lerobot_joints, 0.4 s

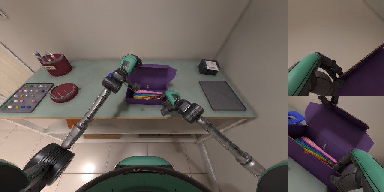R joints 2 40 -28 128 2 -49 47, 452 -113 835, 32 22 -92, 93 12 35, 0, tips 15 38 124, 23 53 126, 6 50 124, -10 43 56, -22 41 51. L joints 23 20 -29 107 -2 -24 26, 606 34 978, 74 -32 -60, -54 25 -80, 0, tips 20 -38 123, 28 -52 124, 6 -51 124, -10 -43 56, -22 -42 51. Torso joints 258. Base. Head 0 46. Camera 125 1 1304, 61 0 -79, 0 -100 0
{"right_j1.pos": 1.7, "right_j2.pos": 39.8, "right_j3.pos": -27.9, "right_j4.pos": 127.8, "right_j5.pos": 2.3, "right_j6.pos": -49.1, "right_j7.pos": 46.7, "right_grip.pos": 0, "right_thumb_x.pos": 15.5, "right_thumb_y.pos": 38.3, "right_thumb_z.pos": 124.1, "right_index_x.pos": 23.2, "right_index_y.pos": 53.3, "right_index_z.pos": 126.4, "right_middle_x.pos": 6.3, "right_middle_y.pos": 50.5, "right_middle_z.pos": 124.1, "right_ring_x.pos": -9.7, "right_ring_y.pos": 43.1, "right_ring_z.pos": 55.6, "right_little_x.pos": -21.9, "right_little_y.pos": 41.4, "right_little_z.pos": 50.7, "left_j1.pos": 23.0, "left_j2.pos": 19.6, "left_j3.pos": -28.9, "left_j4.pos": 107.4, "left_j5.pos": -1.6, "left_j6.pos": -23.7, "left_j7.pos": 25.6, "left_grip.pos": 0, "left_thumb_x.pos": 19.6, "left_thumb_y.pos": -37.6, "left_thumb_z.pos": 122.8, "left_index_x.pos": 28.0, "left_index_y.pos": -52.0, "left_index_z.pos": 124.1, "left_middle_x.pos": 6.5, "left_middle_y.pos": -50.7, "left_middle_z.pos": 124.1, "left_ring_x.pos": -9.8, "left_ring_y.pos": -43.4, "left_ring_z.pos": 55.7, "left_little_x.pos": -22.2, "left_little_y.pos": -42.1, "left_little_z.pos": 51.0, "t1.pos": 257.9, "forward.pos": 0.0, "left.pos": 0.0, "turn_left.pos": 0.0, "pan.pos": 0.0, "tilt.pos": 46.0}

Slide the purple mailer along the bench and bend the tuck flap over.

{"right_j1.pos": 1.8, "right_j2.pos": 39.9, "right_j3.pos": -27.9, "right_j4.pos": 127.8, "right_j5.pos": 2.6, "right_j6.pos": -48.9, "right_j7.pos": 46.6, "right_grip.pos": 0, "right_thumb_x.pos": 11.7, "right_thumb_y.pos": 51.4, "right_thumb_z.pos": 119.1, "right_index_x.pos": 20.2, "right_index_y.pos": 38.9, "right_index_z.pos": 120.3, "right_middle_x.pos": 5.6, "right_middle_y.pos": 46.3, "right_middle_z.pos": 121.4, "right_ring_x.pos": -9.8, "right_ring_y.pos": 43.3, "right_ring_z.pos": 55.5, "right_little_x.pos": -21.6, "right_little_y.pos": 41.5, "right_little_z.pos": 50.7, "left_j1.pos": 24.1, "left_j2.pos": 20.3, "left_j3.pos": -30.3, "left_j4.pos": 105.4, "left_j5.pos": 0.5, "left_j6.pos": -25.2, "left_j7.pos": 25.6, "left_grip.pos": 0, "left_thumb_x.pos": 17.3, "left_thumb_y.pos": -51.9, "left_thumb_z.pos": 117.6, "left_index_x.pos": 21.7, "left_index_y.pos": -45.4, "left_index_z.pos": 121.3, "left_middle_x.pos": 5.5, "left_middle_y.pos": -41.0, "left_middle_z.pos": 119.2, "left_ring_x.pos": -9.9, "left_ring_y.pos": -43.6, "left_ring_z.pos": 55.4, "left_little_x.pos": -21.9, "left_little_y.pos": -42.1, "left_little_z.pos": 51.0, "t1.pos": 257.4, "forward.pos": 0.0, "left.pos": -0.1, "turn_left.pos": 0.0, "pan.pos": 0.1, "tilt.pos": 45.9}
